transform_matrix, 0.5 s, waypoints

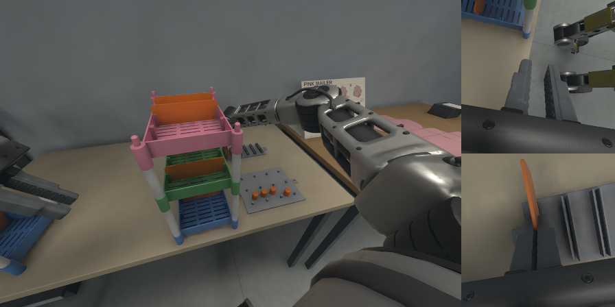R 656 -327 56, 45 -12 -88, -26 -97 0, 2. L 368 110 265, -14 -56 -82, -97 25 -1, 16. Base. Head -30 37. Camera 115 -44 471, 69 -40 -61, -50 -86 0
right matrix: 0.852 -0.260 0.454 0.656 -0.231 -0.966 -0.119 -0.327 0.470 -0.004 -0.883 0.056; gripper: 0.002
left matrix: -0.209 -0.968 -0.137 0.368 -0.792 0.250 -0.556 0.110 0.573 -0.008 -0.820 0.265; gripper: 0.016
base: 0.000 0.000 0.000
head: -0.527 0.650

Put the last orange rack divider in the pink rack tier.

right matrix: 0.837 0.310 0.450 0.620 0.272 -0.951 0.148 -0.379 0.474 -0.001 -0.881 0.240; gripper: 0.000
left matrix: -0.210 -0.968 -0.137 0.368 -0.792 0.250 -0.556 0.110 0.573 -0.008 -0.820 0.265
